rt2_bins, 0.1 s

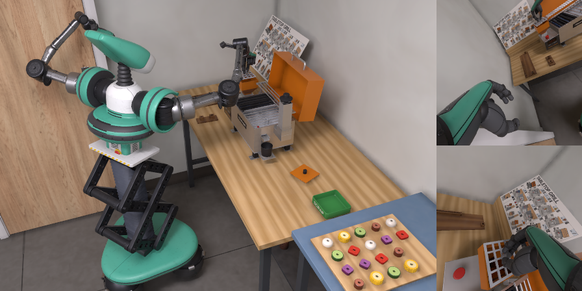R 688 -227 294, 2 -1 -100, 97 22 2, 6, tips 15 34 124, 24 54 125, 7 56 126, -10 43 56, -22 41 51. L 310 372 417, 0 0 -100, -94 34 0, 41, tips 15 -19 124, 24 -74 126, 7 -75 125, -10 -40 66, -22 -39 60. Base. Camera -1053 -1298 1265, 66 48 -58, 57 -82 -4

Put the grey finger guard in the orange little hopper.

0 130 125 124 127 117 126 255 128 128 128 128 128 128 128 128 128 128 128 128 128 128 128 128 128 128 128 128 128 147 128 128 128 128 128 128 128 128 128 128 128 128 128 128 128 128 128 128
